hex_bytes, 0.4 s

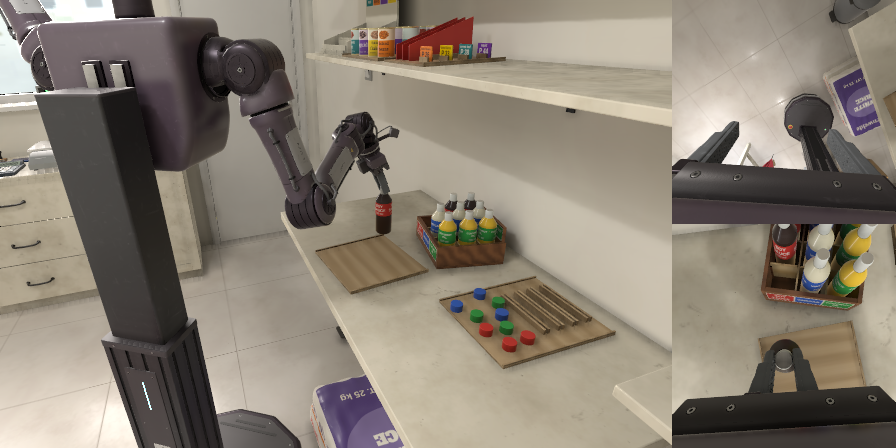R 127 439 1188, 35 93 12, 31 1 -95, 21. L -568 141 1334, 0 100 0, 96 0 -27, 110. Base. Camera 647, -2 42 91, 100 4 0

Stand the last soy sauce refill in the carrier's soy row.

CB681F90F79B7FA8E8FF67FC8027FE800800800000800800800
